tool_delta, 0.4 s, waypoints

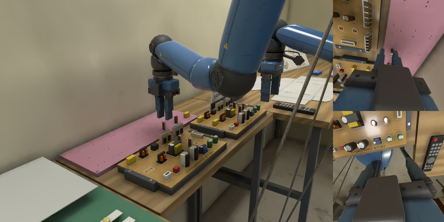R 364 288 951, 0 100 0, 61 0 79, 94. L -17 320 861, 0 100 -1, -79 1 61, 24. Camera 382, -1 34 94, 100 4 0

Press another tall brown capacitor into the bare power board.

R500500500 L487514512499499500500
